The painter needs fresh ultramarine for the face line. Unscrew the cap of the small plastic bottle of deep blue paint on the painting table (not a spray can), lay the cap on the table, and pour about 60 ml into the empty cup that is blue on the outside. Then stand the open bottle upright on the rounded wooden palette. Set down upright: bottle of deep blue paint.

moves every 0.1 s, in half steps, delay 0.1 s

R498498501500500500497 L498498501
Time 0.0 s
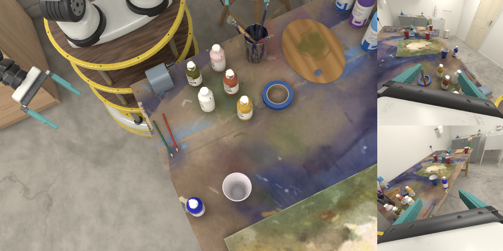C569 R368786367575550457451499413110e332700465 L505791453500548412401509505110e439701511

R500498500 L498500494
R506500498498500501491 L494502484500500500496
R512500492498498504500 L489506462
R516500488500498506481 L484510442498500501492
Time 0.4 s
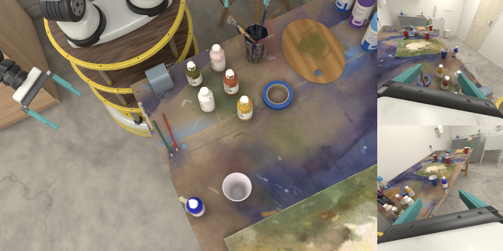C569 R369786366575550457451499413110e332700465 L505791451499548412401509505110e439701511

R523500483501498507500 L482512423
R528500481499498508491 L478514410498500501497
R530500480498498510500 L476516402497500500500
R530500480498498510490 L475518400496500501496
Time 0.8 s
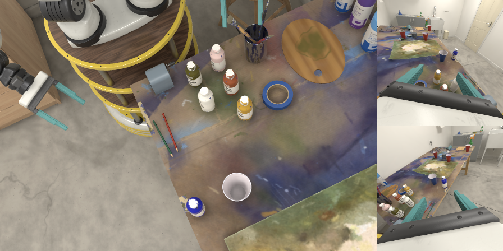C569 R375786362573554458453496412082e332700463 L500795432499547412400508506099e440701509

R530498480498498510500 L476518402497500503500
R530500480501498510492 L478516401498500501496
R530500480501498510500 L478516401498500501500
R531500478498498510496 L476516399497500503496
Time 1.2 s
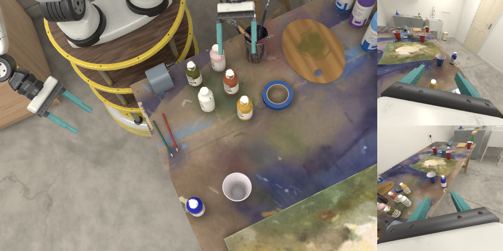C569 R382787357569560459455492411064e333700460 L495799410497545411400507506091e446703504

R530500480498498510500 L478516401
R531500481499498508500 L478516401497500500496
R531500481499498508500 L478516401497500500500
R532502483499498511500 L476516399497500503500
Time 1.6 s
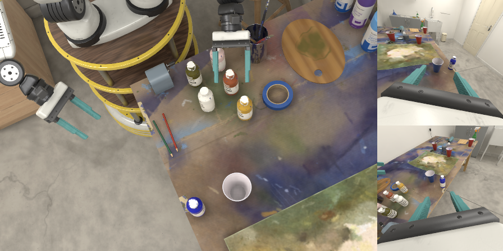C569 R388787352566564460457488411060e333701456 L491802390497544410400505507083e455706496

R531502481499496511500 L475520403
R532502483499496511500 L473528407497500500497
R532502483499498508500 L468538414497500500500
R532502483499498508500 L465548422497500503500
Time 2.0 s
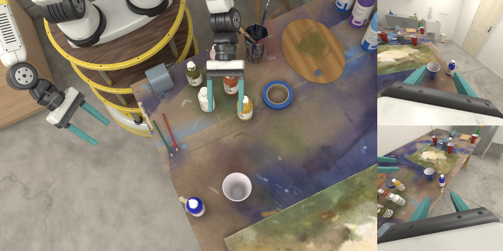C569 R395788348561569461460485410060e335702451 L485808369495543410400504507080e464712484

R530502482499496511500 L461556428e532548424
R532502483499496511500 L458562433
R532502483501496510500 L457566434497500500500
R531502484501496510500 L455566436496500501500
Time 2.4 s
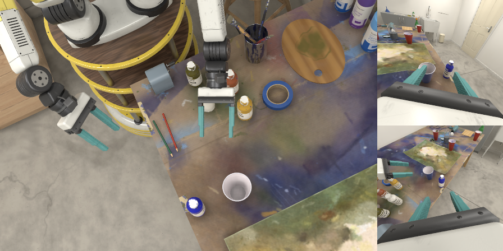C569 R404789343556574463464481409060e337703445 L476822350494542409400503507080e470722468

R532502485499496511500 L457566434497500503500
R534504487499496511500 L457566434
R534504487501496510500 L455566436498500501500
R534504487501496510500 L455566436497500503500
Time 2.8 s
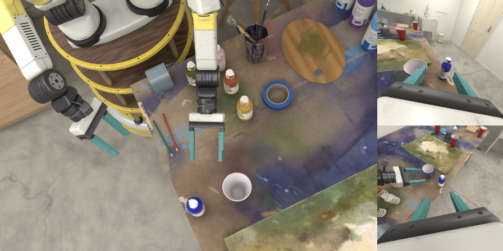C569 R411790339551579465469479407060e341704439 L466837335493540409400501508080e471734449

R534504487501496510500 L459566437
R534504487501496510500 L465564441497500500500
R531504487499496508500 L475556450497500500500e495570449
R528502489499496508500 L484548461498500501500
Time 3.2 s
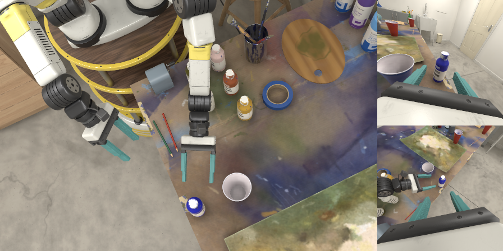C569 R419791336546583467473477406060e346707433 L458851321493538408400501508080e468749434

R520500493499498508500 L492536472
R513500497 L493522482
R507500499 L499510493
L499502498
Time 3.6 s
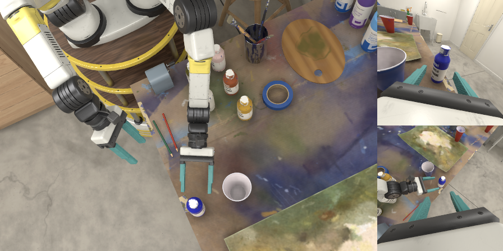C569 R422791334542585467475476406060e351708430 L456858316493538408400500508080e467759428

hold
R500498503
L500498503
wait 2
R498496504 L500496503
hold
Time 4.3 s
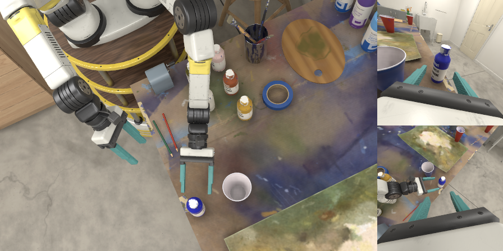C569 R423792334542584467475476406060e351708429 L456859315493538408400500508080e467759427

hold
hold
L499500496
L498504489500500500497
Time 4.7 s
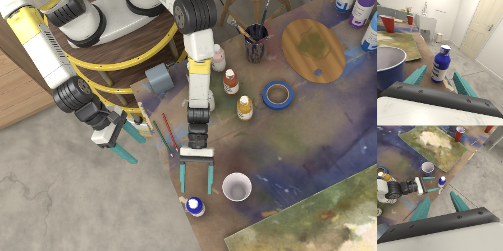C569 R423791334542584467475476406060e351708430 L457859316493538408400500508080e467759427

L496508477
L495512467
L495518457
L496518453497500500495
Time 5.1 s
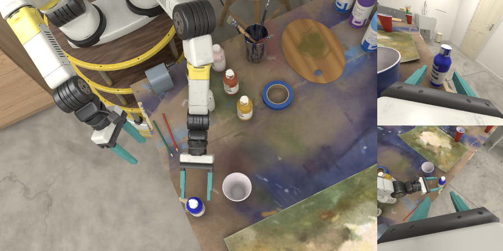C569 R423791334542584467475476406060e351708430 L456861309492538408400500508077e466763425

L496516456
L497514463500498500500
L496510474
L497504484
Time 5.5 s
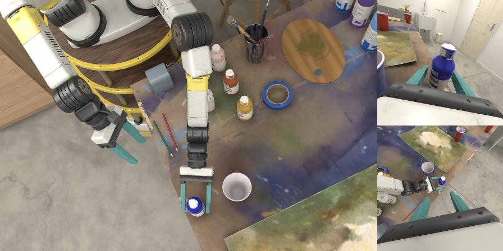C569 R423791334542584467475476406060e351708430 L455865300493538408400500508072e464771420

L500502494
L500500500500500500497
L501496502500500500497
hold
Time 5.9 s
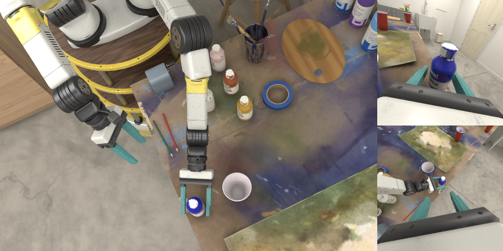C569 R423791334542584467475476406060e351708430 L455866298493538408400500508072e463773419

hold
L498498501500500500495
hold
hold
L500498503499500498495
